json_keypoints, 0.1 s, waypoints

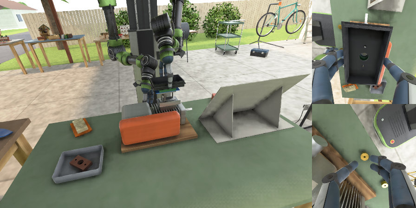R 430 -70 61, 0 0 -100, -88 47 0, 27, tips 0 -22 146, 12 22 146, -12 22 147. L 581 10 256, -1 0 -100, 100 1 -1, 88, tips 0 53 145, 12 -53 147, -12 -53 147. Base. Camera 1223 -143 532, -85 13 -52, 18 98 -6
{"right": {"points": [430.8, -70.3, 180.6, 451.2, -80.9, 60.5, 409.7, -58.7, 60.8], "thumb": [0.0, -22.4, 145.7], "index": [11.5, 21.6, 146.5], "middle": [-11.5, 21.7, 146.9]}, "left": {"points": [581.7, 9.9, 375.8, 635.1, 11.1, 255.4, 526.7, 9.4, 256.2], "thumb": [0.0, 52.6, 145.1], "index": [11.5, -52.9, 146.8], "middle": [-11.5, -52.9, 146.6]}, "base": [0.0, 0.0, 0.000]}

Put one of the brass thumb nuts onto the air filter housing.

{"right": {"points": [430.3, -70.0, 164.1, 450.7, -80.7, 44.0, 409.1, -58.4, 44.2], "thumb": [0.0, -22.6, 145.7], "index": [11.5, 21.7, 146.4], "middle": [-11.5, 21.7, 147.0]}, "left": {"points": [582.2, 10.5, 368.0, 627.5, 11.6, 247.3, 533.7, 9.3, 248.7], "thumb": [0.0, 36.2, 144.9], "index": [11.5, -38.6, 146.8], "middle": [-11.5, -37.5, 146.6]}, "base": [-0.1, 0.1, 0.000]}
